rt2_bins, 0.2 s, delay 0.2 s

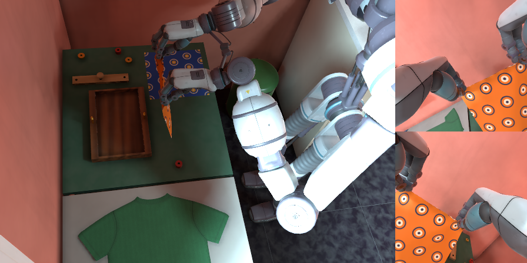R 598 -186 319, 50 0 -87, 87 0 50, 0, tips 19 51 154, 30 62 154, 3 62 155. L 599 -1 325, 49 1 -87, -87 -1 -49, 0, tips 19 -51 153, 30 -60 154, 5 -59 154. Base. Camera 724 698 1349, -17 -48 -86, -98 16 11

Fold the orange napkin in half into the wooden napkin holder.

0 152 126 131 128 137 130 255 128 128 128 128 128 128 128 128 128 152 126 130 128 137 129 255 128 128 128 128 128 128 128 128 128 128 128 128
